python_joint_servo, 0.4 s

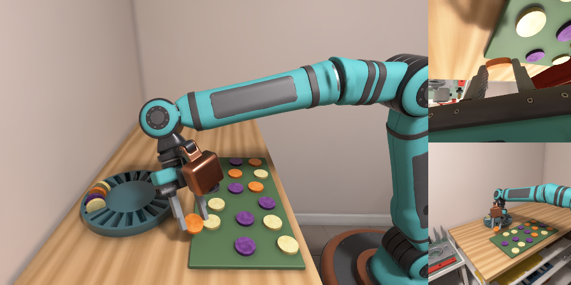R joints -2 18 84 29 95 -122, 778 128 76, -28 47 -83, -85 -52 0, 42. Base. Camera 757 516 455, -5 -89 -45, -100 5 1
arm.servo_j([-0.029, 0.323, 1.462, 0.502, 1.654, -2.124])
arm.gripper.move(0.042)
base.move(0.000, 0.000, 0.000)

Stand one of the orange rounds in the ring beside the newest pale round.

arm.servo_j([-0.079, 0.380, 1.287, 0.211, 1.599, -2.144])
arm.gripper.move(0.040)
